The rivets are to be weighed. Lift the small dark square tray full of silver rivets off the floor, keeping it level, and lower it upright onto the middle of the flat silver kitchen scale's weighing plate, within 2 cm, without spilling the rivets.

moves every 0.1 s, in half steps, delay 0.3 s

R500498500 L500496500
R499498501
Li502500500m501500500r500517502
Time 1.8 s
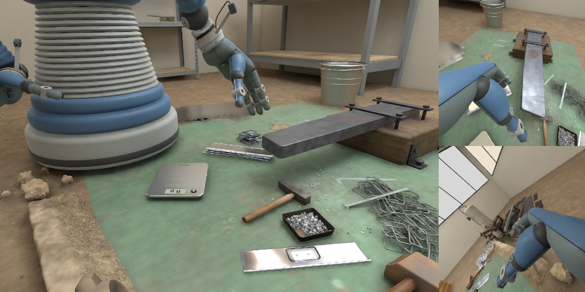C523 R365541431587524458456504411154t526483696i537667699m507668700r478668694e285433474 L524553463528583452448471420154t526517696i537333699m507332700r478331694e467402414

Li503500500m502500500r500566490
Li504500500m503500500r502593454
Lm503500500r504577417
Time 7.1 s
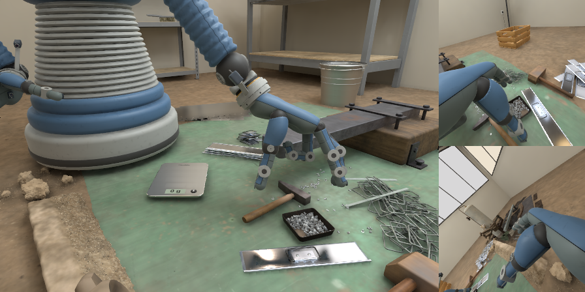C523 R365542431587525458455504411154t526483696i537667699m507668700r478668694e285434474 L544582391503592461400503499154t526518696i541333699m511332700r482436607e451434439

Re483516474 L499538501e500546503
R501498501e486516476 L500536500e500544503
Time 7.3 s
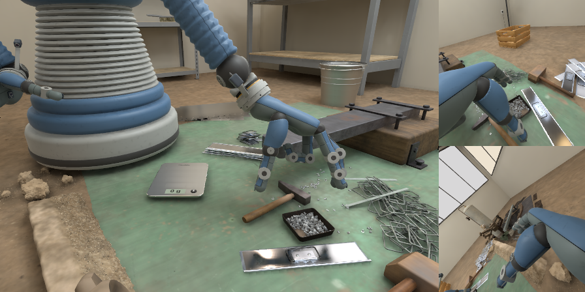C523 R365542432587525457455504411154t526483696i537667699m507668700r478668694e283434472 L544584391503592461400503499154t526518696i541333699m511332700r482436607e451437438

Re489516482 L500528500e500538503
L501518501e500526503
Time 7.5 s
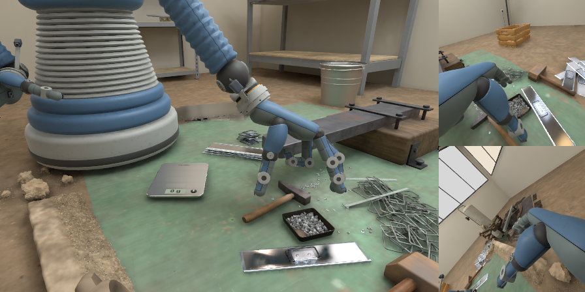C523 R365542432587526457455504411154t526483696i537667699m507668700r478668694e282435469 L544588391503592461400503499154t526518696i541333699m511332700r482436607e451441438

Le500514503
hold
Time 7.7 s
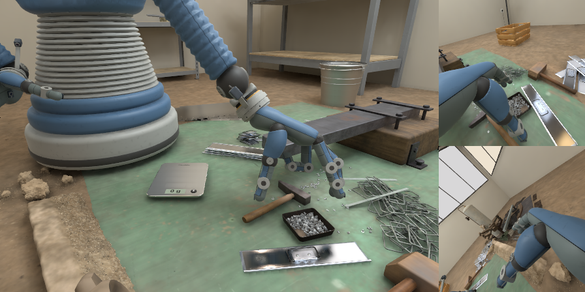C523 R365542432587526457455504411154t526483696i537667699m507668700r478668694e281436468 L544590391503592461400503499154t526518696i541333699m511332700r482436607e451442438

R500498500
hold
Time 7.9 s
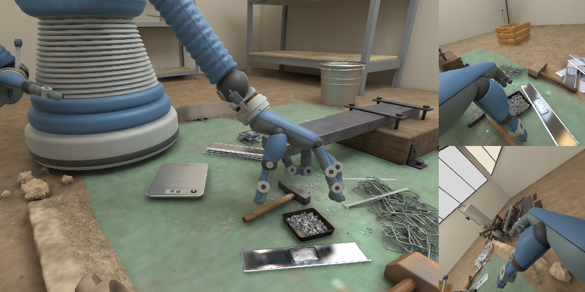C523 R365542431587525458455504411154t526483696i537667699m507668700r478668694e280437467 L544592391503592461400503499154t526518696i541333699m511332700r482436607e451445438

L499494501
hold
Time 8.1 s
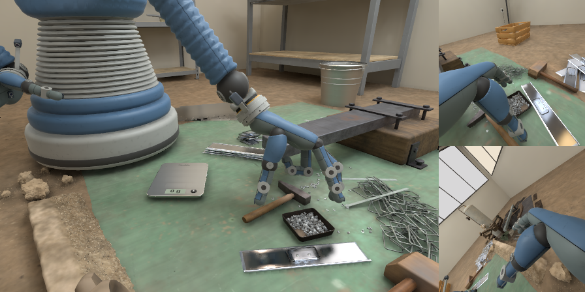C523 R365542431587525458455504411154t526483696i537667699m507668700r478668694e280437467 L544592391503592461400503499154t526518696i541333699m511332700r482436607e451445438

hold
Le492512514
